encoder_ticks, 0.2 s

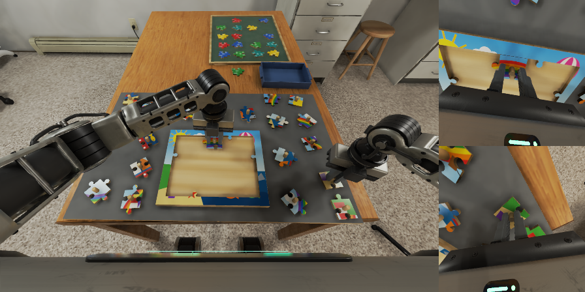R joints 0 63 -21 120 -123 87 -122, 311 -330 34, 0 0 -100, -38 -93 0, 10. L joints 52 11 -68 81 51 -95 57, 441 15 41, 0 0 -100, -8 -100 0, 26. Torso joints 375. Base. Head 0 57. Camera 110 0 515, 54 0 -84, 0 -100 0
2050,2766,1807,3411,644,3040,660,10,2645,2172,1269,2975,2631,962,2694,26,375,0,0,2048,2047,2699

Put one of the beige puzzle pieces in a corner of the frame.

2054,2770,1829,3433,660,3068,662,0,2658,2175,1279,2994,2642,938,2701,26,375,0,0,2048,2047,2698
